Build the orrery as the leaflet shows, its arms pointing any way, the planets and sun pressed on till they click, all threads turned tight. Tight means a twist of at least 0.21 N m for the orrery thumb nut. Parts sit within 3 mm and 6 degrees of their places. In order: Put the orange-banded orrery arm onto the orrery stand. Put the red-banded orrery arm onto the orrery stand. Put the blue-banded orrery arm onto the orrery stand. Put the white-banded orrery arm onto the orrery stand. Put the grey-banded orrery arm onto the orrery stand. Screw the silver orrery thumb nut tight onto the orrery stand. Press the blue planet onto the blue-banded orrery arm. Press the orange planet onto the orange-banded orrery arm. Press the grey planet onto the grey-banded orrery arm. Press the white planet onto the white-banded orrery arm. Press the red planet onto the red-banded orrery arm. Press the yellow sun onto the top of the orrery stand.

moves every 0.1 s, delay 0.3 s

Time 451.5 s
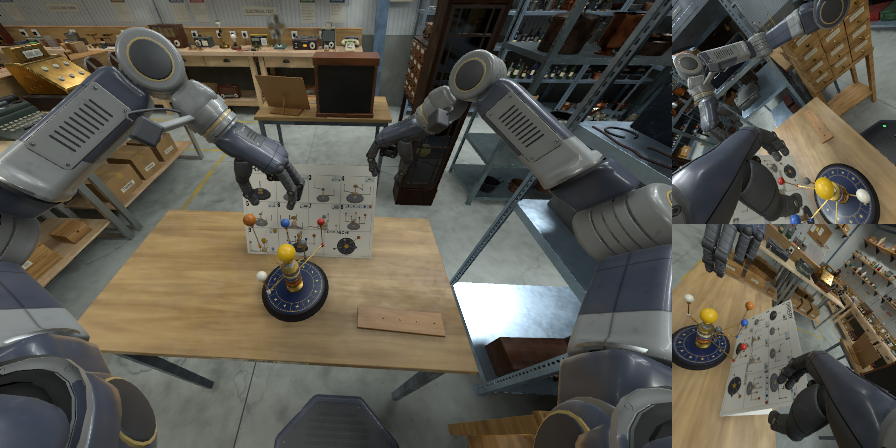C546 R530576367500600500413500549038t515520624i524573625m506573625r490540566l479539560e598553299 L470568333501600500400501505054t515488624i524419625m506419626r490460566l479461559e390548292

hold
hold
hold
hold
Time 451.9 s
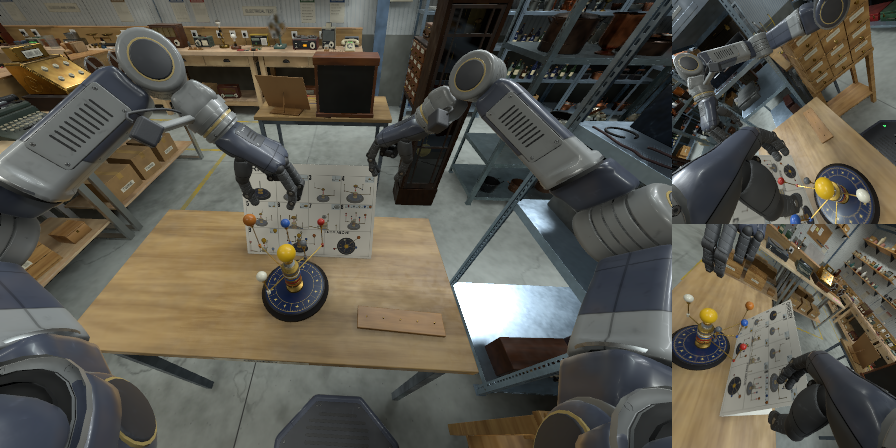C546 R530576367500600500413500549038t515520624i524573625m506573625r490540566l479539560e598553299 L470568333501600500400501505054t515488624i524419625m506419626r490460566l479461559e390549292

hold
hold
hold
hold
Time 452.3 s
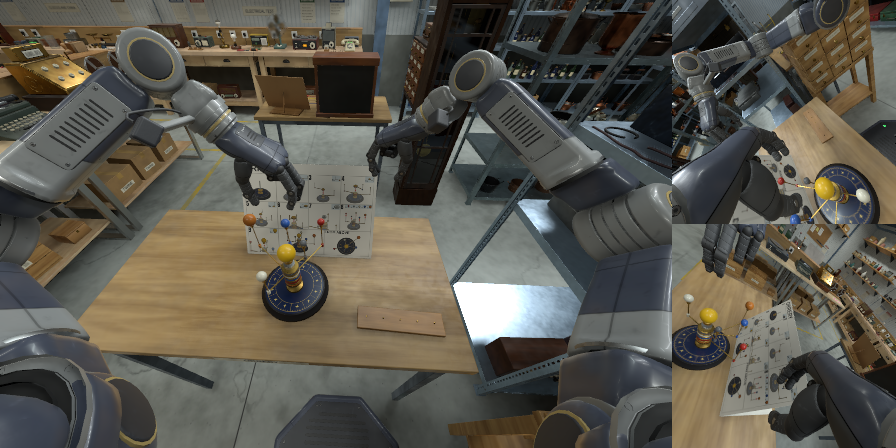C546 R530576367500600500413500549038t515520624i524573625m506573625r490540566l479539560e598553299 L470568333501600500400501505054t515488624i524419625m506419626r490460566l479461559e390549292

done
